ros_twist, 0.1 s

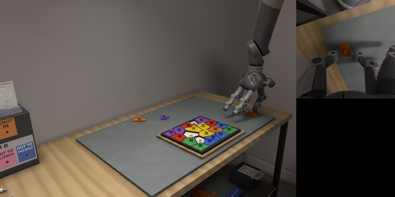R 423 -361 48, 0 0 -100, 51 86 0, 20, tips 0 -23 176, 30 124 157, 0 21 179, -30 125 157. Base. Camera 136 787 487, 58 -75 -32, -80 -60 -4

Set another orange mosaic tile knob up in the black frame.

twist: {linear: {x: -0.001, y: 0.000, z: -0.024}, angular: {x: 0.00, y: 0.00, z: 0.00}}
gripper: {position: 0.009}
thumb: {thumb_x: 0.000, thumb_y: 0.000, thumb_z: 0.000}
index: {index_x: 0.000, index_y: 0.000, index_z: 0.000}
middle: {middle_x: 0.000, middle_y: 0.000, middle_z: 0.000}
ring: {ring_x: 0.000, ring_y: 0.000, ring_z: 0.000}
cmd_vel: {linear: {x: 0.000, y: 0.000}, angular: {z: 0.00}}
